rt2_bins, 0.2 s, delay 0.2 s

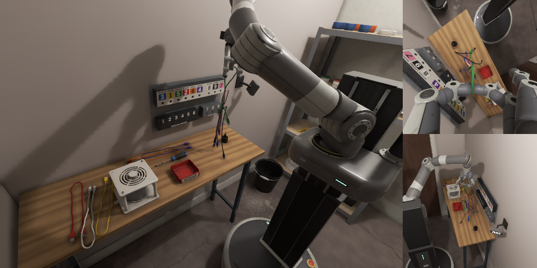R 109 -509 1329, 6 -1 -100, 56 83 3, 0, tips 0 -8 155, 30 94 177, 0 13 157, -30 94 177. Base. Camera 784 146 1562, -53 -64 -55, -80 60 7

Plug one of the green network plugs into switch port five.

0 128 128 128 128 128 105 254 128 128 128 128 128 128 128 128 128 128 128 128 128 128 128
